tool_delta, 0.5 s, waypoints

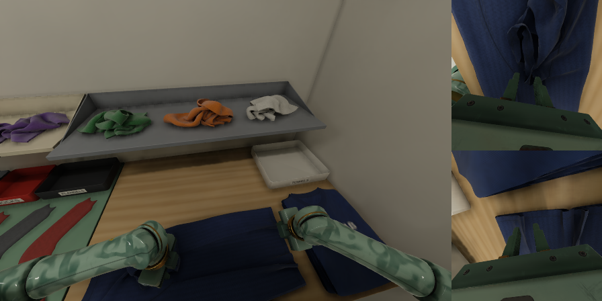R 204 572 233, -7 94 33, 19 34 -92, 26. L -178 581 124, 0 100 0, 11 0 99, 30. Base. Head 0 40. Camera 640, 0 64 77, 100 0 0

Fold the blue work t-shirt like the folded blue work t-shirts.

R500500500 L468515478500500492500 B500500500
